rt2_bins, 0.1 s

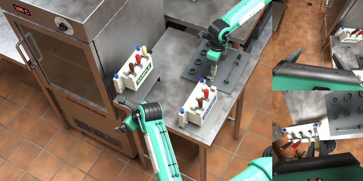R 520 -12 1062, -3 18 -98, 15 -97 -19, 20. L 611 443 1166, 64 0 -77, 0 -100 0, 110. Camera -56 895 2398, 47 -37 -80, -75 -64 -15

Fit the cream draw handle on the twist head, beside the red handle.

0 120 136 130 132 129 128 255 128 128 128 128 128 128 0
